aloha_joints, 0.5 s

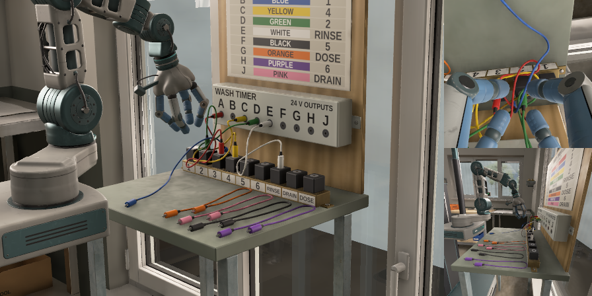R joints -39 35 -11 129 5 44 -38, 525 101 151, 31 -4 -95, 76 62 22, 36, tips 0 -28 158, 28 0 157, 0 28 158, -28 0 157. Torso joints 577. Base. Camera -643 -1367 523, 64 73 -23, 75 -66 -2
[-0.672, 0.618, -0.190, 2.250, 0.080, 0.772, -0.669, 0.23, 0.000, -0.028, 0.158, 0.028, 0.000, 0.157, 0.000, 0.028, 0.158, -0.028, 0.000, 0.157, 0.577, 0.000, 0.000, 0.000]

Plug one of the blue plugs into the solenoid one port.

[-0.771, 0.605, -0.125, 2.273, 0.233, 0.636, -0.504, 0.22, 0.000, -0.028, 0.158, 0.028, 0.000, 0.157, 0.000, 0.028, 0.158, -0.027, 0.000, 0.157, 0.577, 0.000, 0.000, 0.000]
